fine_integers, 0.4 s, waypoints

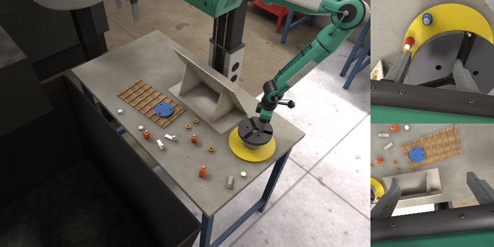R 502 6 1400, 0 0 -100, 0 -100 0, 110. L 202 547 968, 1 -2 -100, 86 52 0, 68. Base. Camera 1043 1001 2023, -42 -50 -76, -76 65 -1
50204,608,139978,31388,-1,-41,11000,20242,54666,96793,15386,27229,-169,6773,0,0,0

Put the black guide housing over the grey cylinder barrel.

50128,522,140004,31396,-1,-21,11000,20273,54604,95470,15344,27143,-65,5790,2,-2,-3
